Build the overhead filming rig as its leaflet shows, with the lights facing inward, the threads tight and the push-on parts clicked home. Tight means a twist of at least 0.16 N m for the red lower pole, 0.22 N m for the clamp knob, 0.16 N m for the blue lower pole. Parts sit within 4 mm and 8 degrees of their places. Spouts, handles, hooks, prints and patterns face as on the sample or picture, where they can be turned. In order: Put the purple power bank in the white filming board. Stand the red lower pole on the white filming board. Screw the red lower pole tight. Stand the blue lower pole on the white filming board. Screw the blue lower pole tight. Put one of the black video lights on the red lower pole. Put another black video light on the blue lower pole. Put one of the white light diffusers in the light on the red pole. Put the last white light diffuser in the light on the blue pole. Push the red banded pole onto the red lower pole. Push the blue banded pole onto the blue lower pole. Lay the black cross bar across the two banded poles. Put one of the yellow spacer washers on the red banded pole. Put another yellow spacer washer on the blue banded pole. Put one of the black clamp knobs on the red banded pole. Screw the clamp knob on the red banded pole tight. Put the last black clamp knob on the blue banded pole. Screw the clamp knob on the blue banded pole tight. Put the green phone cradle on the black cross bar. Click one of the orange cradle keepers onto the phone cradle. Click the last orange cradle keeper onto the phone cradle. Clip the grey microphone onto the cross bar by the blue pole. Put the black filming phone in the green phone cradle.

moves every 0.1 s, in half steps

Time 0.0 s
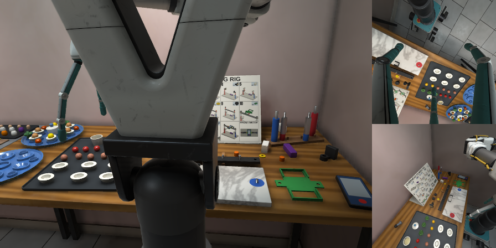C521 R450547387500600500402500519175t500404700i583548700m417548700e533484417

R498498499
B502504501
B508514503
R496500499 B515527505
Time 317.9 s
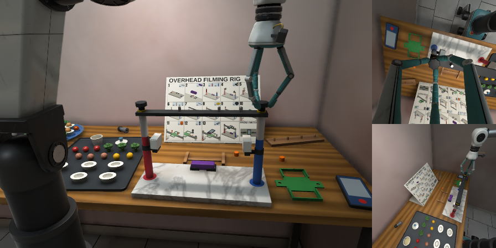C521 R550546410500600500410500543028t500480699i520506699m486514699e565466323

R497486498t500499500i501501500m499500500
R497474498t500499500i501502500m498500500
R508462496501494498500t500498500i501502500m498500500
R529458491501482498500t500498500i502501500m498501500e494502478
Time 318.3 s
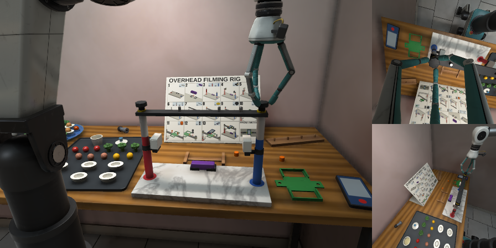C521 R550543410500600500410500543032t500478699i522507699m484515699e565466322

R559470484500462500500t500491500i506506500m491503500e491502468
R591490481500440500500t500486500i510510500m485504500
R610516489500420500500t500483500i513511500m482505500
R614538507498408499500t500483500i514511500m483507500
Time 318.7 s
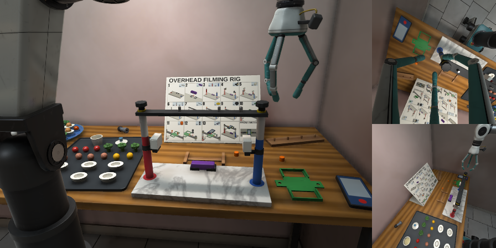C521 R563540407500600500401500514061t500462699i533517699m469520699e564466318

R599560531500404497500t500483500i514510500m484508500
R578576553500406497500t500483500i514509500m485508500
R556592566501410498500t500488500i511507500m488506500
R539602569501416498500
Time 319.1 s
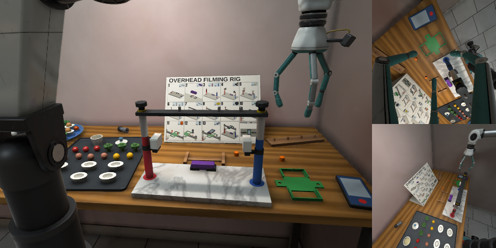C521 R579553414499600500408499460105t500440699i551529700m450529699e566468327

R525610561501418498500
R516618549501420498500
R511622538501422498500
R508626526501422498500
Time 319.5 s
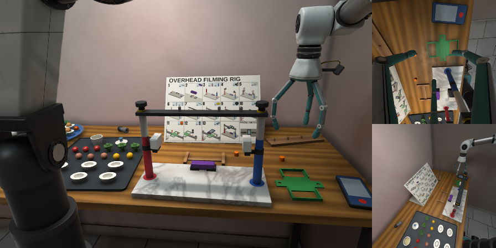C521 R583573424499600499437499422109t500439699i553531700m447531699e569472340

R505628516501424498500
R503626510503428500500
R501610506503438500500
R499584502501452498500
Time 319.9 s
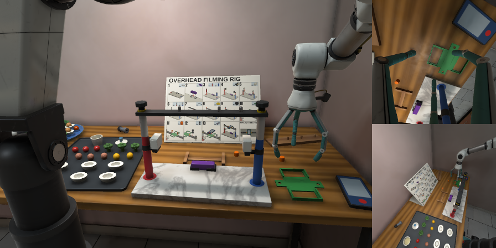C521 R584592427499600499471499404109t500439699i553531700m447531699e569478350

R497552500502470497500
R497524498501484498500
hold
R497498498
